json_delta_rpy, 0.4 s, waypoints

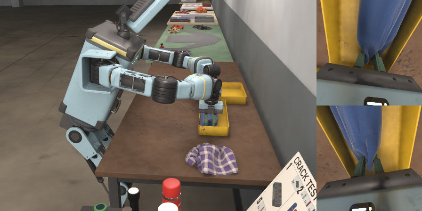R 552 -168 19, 0 0 -100, 100 0 0, 23. L 558 68 19, 0 0 -100, -100 0 0, 24. Base. Camera 493 -1640 701, -12 92 -37, 99 12 -1

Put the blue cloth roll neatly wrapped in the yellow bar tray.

{"right": {"position": {"x": 0.8, "y": 2.2, "z": -1.5}, "rotation": {"roll": -0.1, "pitch": -0.2, "yaw": 0.1}, "grip": 0.08}, "left": {"position": {"x": 1.1, "y": -2.8, "z": -0.8}, "rotation": {"roll": 0.0, "pitch": -0.3, "yaw": 0.0}, "grip": 0.08}}
